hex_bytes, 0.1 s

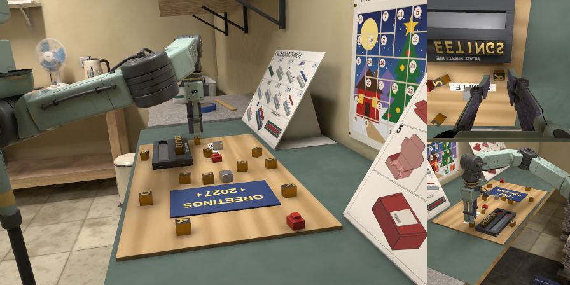R -72 259 1045, 0 100 0, -16 0 99, 34. Camera 1177, -2 28 96, 100 7 0

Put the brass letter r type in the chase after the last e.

7EF80B850800800800B73
